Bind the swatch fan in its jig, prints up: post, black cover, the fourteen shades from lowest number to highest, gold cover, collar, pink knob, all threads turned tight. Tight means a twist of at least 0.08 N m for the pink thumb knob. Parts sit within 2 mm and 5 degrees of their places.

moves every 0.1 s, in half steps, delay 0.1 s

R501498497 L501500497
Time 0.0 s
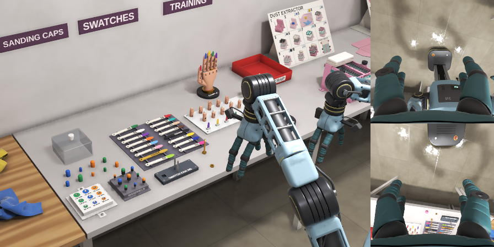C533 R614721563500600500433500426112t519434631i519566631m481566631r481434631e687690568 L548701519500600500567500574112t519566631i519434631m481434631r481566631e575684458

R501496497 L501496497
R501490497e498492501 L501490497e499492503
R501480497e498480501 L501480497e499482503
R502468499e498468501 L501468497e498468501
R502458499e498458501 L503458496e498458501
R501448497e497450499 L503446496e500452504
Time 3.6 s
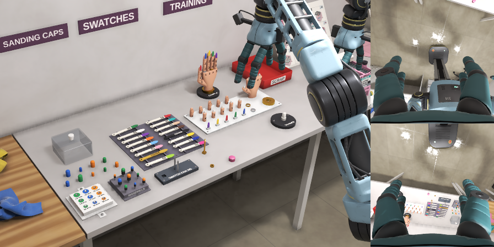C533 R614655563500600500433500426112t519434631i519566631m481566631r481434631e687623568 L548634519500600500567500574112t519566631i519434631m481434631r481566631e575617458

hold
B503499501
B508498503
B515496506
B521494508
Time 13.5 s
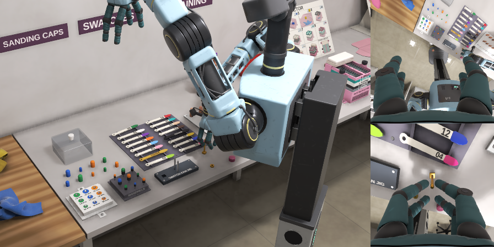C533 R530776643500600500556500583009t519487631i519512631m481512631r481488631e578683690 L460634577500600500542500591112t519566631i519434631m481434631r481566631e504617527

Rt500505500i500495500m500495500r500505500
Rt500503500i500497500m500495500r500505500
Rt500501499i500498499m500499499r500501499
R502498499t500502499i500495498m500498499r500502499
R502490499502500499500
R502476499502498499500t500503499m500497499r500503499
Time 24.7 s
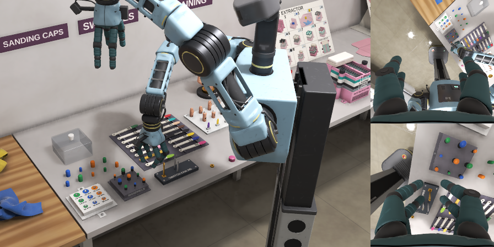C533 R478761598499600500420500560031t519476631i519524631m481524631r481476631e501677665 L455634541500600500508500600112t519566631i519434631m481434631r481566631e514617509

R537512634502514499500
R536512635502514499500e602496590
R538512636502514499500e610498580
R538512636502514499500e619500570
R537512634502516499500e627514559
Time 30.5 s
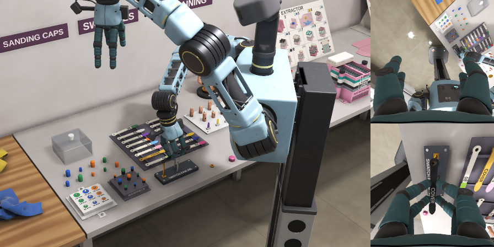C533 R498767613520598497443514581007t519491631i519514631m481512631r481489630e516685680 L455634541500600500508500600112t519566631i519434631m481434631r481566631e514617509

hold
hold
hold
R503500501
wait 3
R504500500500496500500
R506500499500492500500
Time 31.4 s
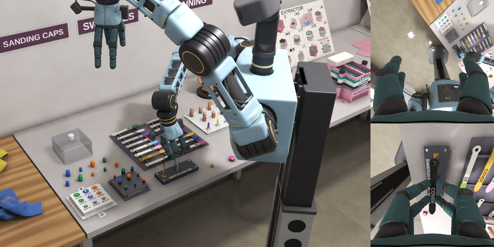C533 R498767613520598497443514581007t519491631i519514631m481512631r481489630e516685680 L455634541500600500508500600112t519566631i519434631m481434631r481566631e514617509

R506502499
R504502500
R502504499t500509496i500482492
R502506499
R504506498
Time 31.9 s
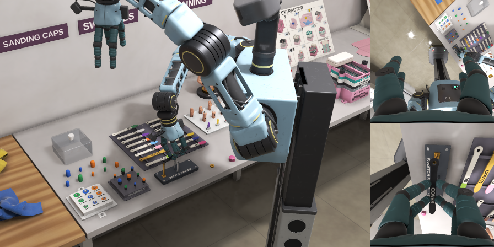C533 R498768614520598497440514579007t519491631i519514631m481512631r481489630e516685680 L455634541500600500508500600112t519566631i519434631m481434631r481566631e514617509

hold
R504502498
hold
R502500499
hold
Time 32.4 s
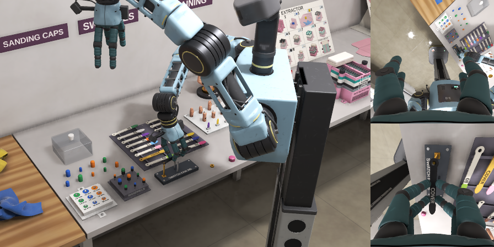C533 R499769613520598497440514579007t519491631i519513631m481512631r481489630e516686680 L455634541500600500508500600112t519566631i519434631m481434631r481566631e514617510

hold
R499504498501504502500
R498508496501510502500
R498512496
R499516498501506502500
R504528500503500510500
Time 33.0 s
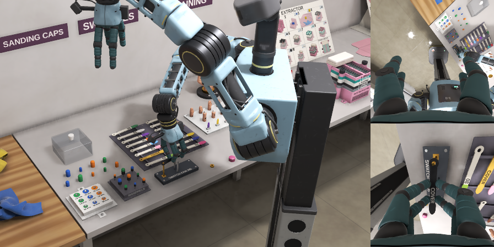C533 R498770613519598497443514581007t519491631i519513631m481512631r481489630e516687679 L455634541500600500508500600112t519566631i519434631m481434631r481566631e514617509

R509542500504494520500
R511552499505492531500
R511554499504494534500
R508548498501496524500
R506538499500498513500
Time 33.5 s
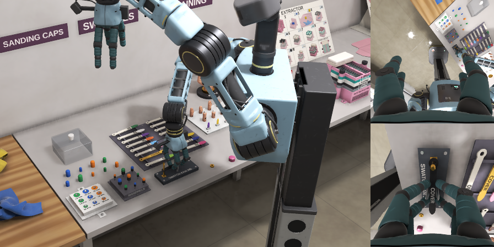C533 R499778613506600500440503580007t519490631i519513631m481512631r481489630e516690679 L455634541500600500508500600112t519566631i519434631m481434631r481566631e514617510

R502524499
hold
hold
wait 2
Rt500505498i500491496m500492497r500507497
Rt500499500i500499500m500501500r500501500
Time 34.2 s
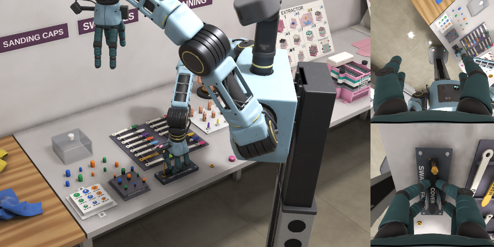C533 R499784613500600500439500579007t519490631i519513631m481512631r481489630e516693678 L455634541500600500508500600112t519566631i519434631m481434631r481566631e514617510

R502498499t500498500i500502500m500502500r500498500
Rt500496500i500504500m500504500r500496500
Rt500489500i500510500m500510500r500489500
Rt500488500i500511500m500511500r500488500
Ri500507500m500507500r500492500
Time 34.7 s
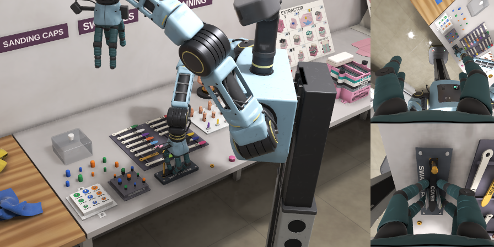C533 R499783613500600500439500579017t519485631i519518631m481517631r481484631e516693678 L455634541500600500508500600112t519566631i519434631m481434631r481566631e514617510

hold
Rt500499500
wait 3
R502492499
R502478499
R502456499
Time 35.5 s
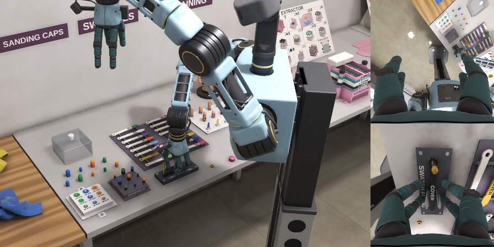C533 R499783613500600500439500579033t519476631i519525631m481524631r481476631e516693678 L455634541500600500508500600112t519566631i519434631m481434631r481566631e514617510

R500432500
R490422515
R468426542
R446448569500502500500
R428476590500506500500
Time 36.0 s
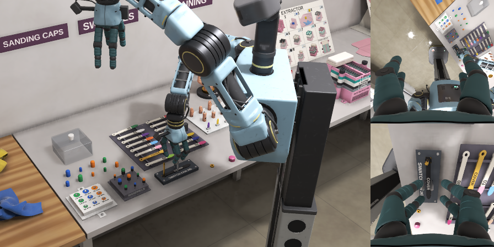C533 R496770617500600500439500579033t519476631i519525631m481524631r481476631e520687682 L455634541500600500508500600112t519566631i519434631m481434631r481566631e514617509

R418502600500508500500
R415520604e521486514
R414528607e510492506
R414530607
R416530606
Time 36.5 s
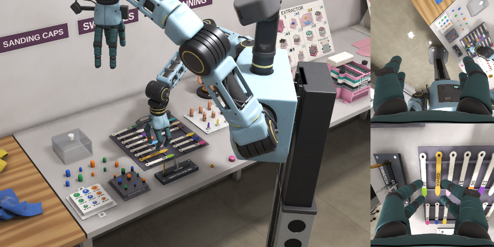C533 R481771635500600499442501581033t519476631i519525631m481524631r481476631e526683687 L455634541500600500508500600112t519566631i519434631m481434631r481566631e514617509

R416532606
R415532604
R417532603
R422530596
R431526584
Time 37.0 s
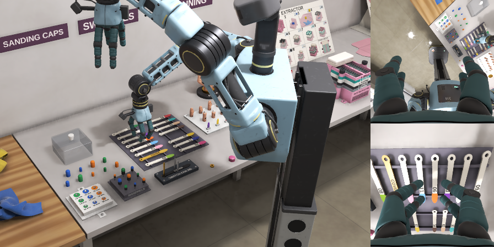C533 R462778660500600499442501582033t519476631i519525631m481524631r481476631e524685686 L455634541500600500508500600112t519566631i519434631m481434631r481566631e514617509

R445520568
R460514548
R477508528
R489504513
hold
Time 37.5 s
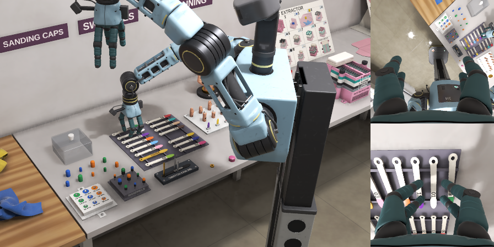C533 R452782672500600500442500582033t519476631i519525631m481524631r481476631e518688681 L455634541500600500508500600112t519566631i519434631m481434631r481566631e514617509

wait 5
R503496496
hold
hold
hold
R504506498t500505500i500495500m500495500r500504500
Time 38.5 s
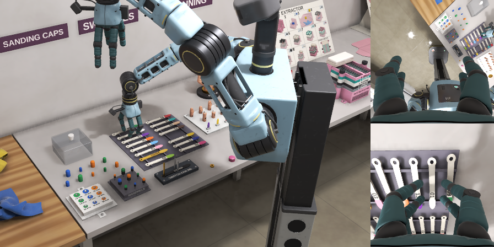C533 R452782672500600500442500581033t519476631i519525631m481524631r481476631e518689681 L455634541500600500508500600112t519566631i519434631m481434631r481566631e514617509

R504514498
R505518497t500505500i500495500r500504500
R503518496t500505500i500495500m500495500r500504500
R503512496t500505500i500495500m500495500r500504500
R501508497t500505500i500495500r500504500
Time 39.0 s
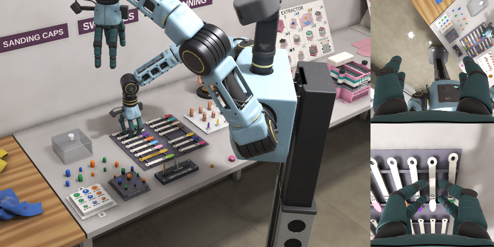C533 R452785672500600500442500582021t519482631i519519631m481519631r481481631e518690680 L455634541500600500508500600112t519566631i519434631m481434631r481566631e514617509

R502502499t500505500i500495500m500495500r500504500
Rt500505500i500495500m500495500r500504500
Rt500505500i500495500r500504500
Rt500500499i500499500m500495500r500504500
Rt500502499i500497499m500498499r500501500
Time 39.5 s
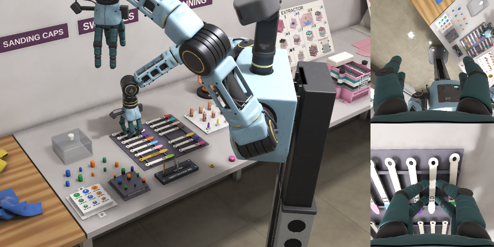C533 R452786672500600500442500581009t519488632i519514632m481512631r481486631e517691680 L455634541500600500508500600112t519566631i519434631m481434631r481566631e514617509

R504494498t500506497i500490496m500493497r500506497
R504484495t500511496i500485493m500487494r500512494
R507470492t500512495i500482492m500484493r500516493
R521458475r500514494
R536450453m500485493
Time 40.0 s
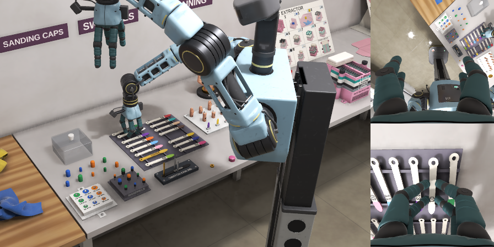C533 R453783671500600500442500581007t519489631i519512631m481511631r481488630e518689681 L455634541500600500508500600112t519566631i519434631m481434631r481566631e514617509

R557452429
R574458409
R586464398e526478520
R589466391e522480516
R591468390500500496500
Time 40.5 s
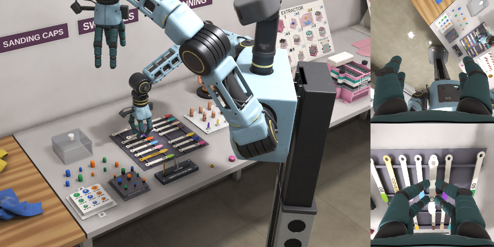C533 R465775656499600501442499581007t519489631i519512631m481511631r481488630e525684686 L455634541500600500508500600112t519566631i519434631m481434631r481566631e514617509

R592466388498500492500
R590466389497500486500
R590464389497500481500
R589472390497500477500
R586480393497500477500
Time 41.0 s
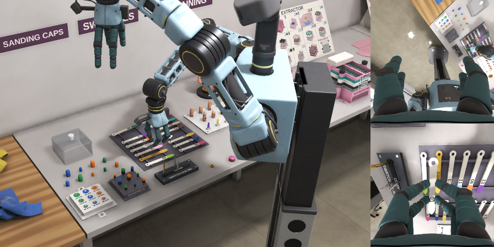C533 R483768633506600500442504581007t519489631i519512631m481511631r481488630e526682687 L455634541500600500508500600112t519566631i519434631m481434631r481566631e514617510

R577490402497500477500
R568498414497500481500e456510469
R552504436497500486500e465510473
R539504454e475508479
R523502474e486506487
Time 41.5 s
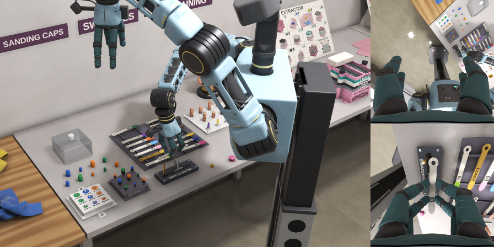C533 R496767616519598498443513581007t519489631i519512631m481511631r481488630e517684681 L455634541500600500508500600112t519566631i519434631m481434631r481566631e514617510

Re492500493
hold
hold
hold
hold
hold
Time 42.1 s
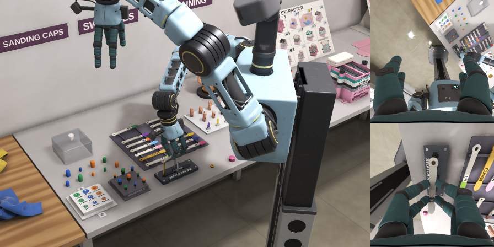C533 R498767614520598497443514581007t519489631i519512631m481511631r481488630e515684680 L455634541500600500508500600112t519566631i519434631m481434631r481566631e514617510

hold
R502500499
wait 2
R503502501500496500500
R503506501498492501500
R503508501498492501500
R504508500
hold
R504504498
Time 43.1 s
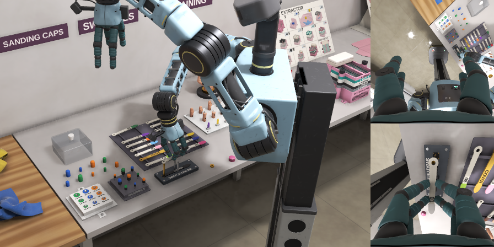C533 R498768614519598497440514579007t519489631i519512631m481511631r481488630e516684680 L455634541500600500508500600112t519566631i519434631m481434631r481566631e514617510

hold
R502502499
hold
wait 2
R501502497502504499500
R498506496502508499500
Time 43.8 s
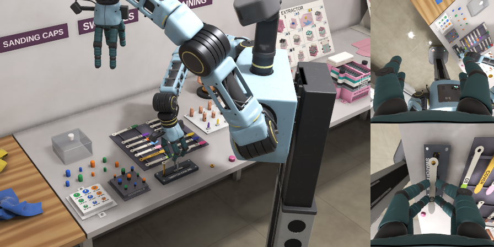C533 R498769614519598497440514579007t519489631i519512631m481511631r481488630e516685680 L455634541500600500508500600112t519566631i519434631m481434631r481566631e514617510

R498512496
R498516496501504502500
R504530498502500512500
R507542501503496523500
R512550501505494531500
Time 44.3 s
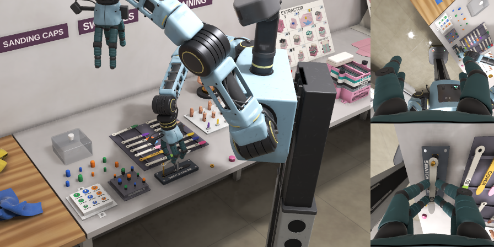C533 R498772613518598498443513581007t519489631i519512631m481511631r481488630e515686679 L455634541500600500508500600112t519566631i519434631m481434631r481566631e514617510

R512552501503494532500t500510496i500483492
R508546498501496524500
R505538497
R504524498
R502512499
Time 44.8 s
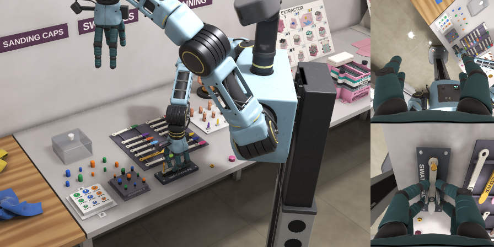C533 R499782614501600500439500579007t519489631i519512631m481511631r481488630e516691679 L455634541500600500508500600112t519566631i519434631m481434631r481566631e514617510

hold
hold
hold
Rt500505498i500491496m500492496r500507497
R502498499t500499500i500499500m500499500r500499500
Rt500498500i500502500m500502500r500498500
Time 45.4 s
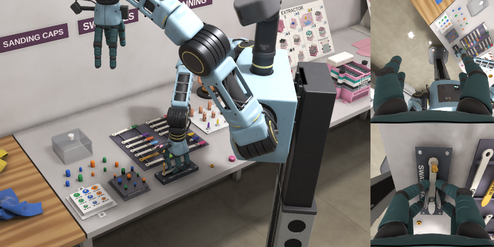C533 R499783614500600500439500579007t519489631i519513631m481511631r481487630e516692678 L455634541500600500508500600112t519566631i519434631m481434631r481566631e514617510

Rt500496500i500504500m500504500r500496500
Rt500489500i500510500m500511500r500490500
Rt500489500i500511499m500512500r500489500
Ri500508500m500509500r500493501
Ri500503500m500504500
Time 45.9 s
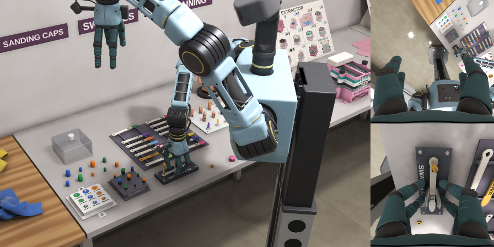C533 R499783614500600500439500579029t519478631i519522631m481522631r481477631e516692678 L455634541500600500508500600112t519566631i519434631m481434631r481566631e514617510

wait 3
R502498499
R502490499
R502478499
R502458499
R500434500
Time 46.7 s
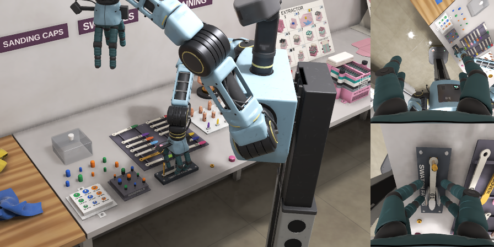C533 R499781614500600500439500579032t519476631i519524631m481524631r481476631e516691679 L455634541500600500508500600112t519566631i519434631m481434631r481566631e514617510

R499422519
R493426551
R490448587502502499500
R486476614502506499500
R484502628502508499500
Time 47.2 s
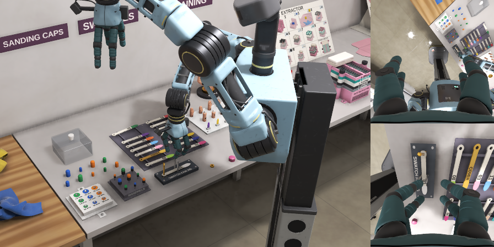C533 R497768623500600500439500579032t519476631i519524631m481524631r481476631e524684686 L455634541500600500508500600112t519566631i519434631m481434631r481566631e514617510

R483518634
R484528636
R483532634
R483532634
R483532634
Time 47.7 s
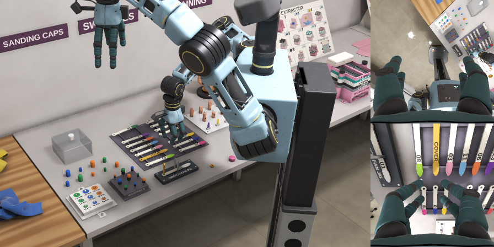C533 R494773650501600500442500581032t519476631i519524631m481524631r481476631e543682694 L455634541500600500508500600112t519566631i519434631m481434631r481566631e514617510

R483530634
R483530634
R484528624
R486526610501500502500
R489520585e494496501
